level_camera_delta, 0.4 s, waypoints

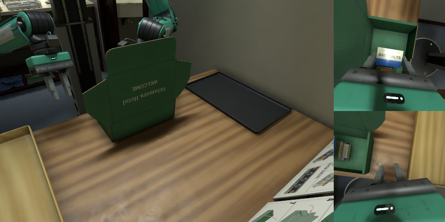R -310 368 553, 27 88 -39, -58 -17 -79, 30. L -112 402 642, -33 91 -27, -57 3 82, 69. Base. Camera 1279, 2 61 80, 100 -4 0

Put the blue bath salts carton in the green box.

R499500500500500500500 L446557461503499500494 B500500500
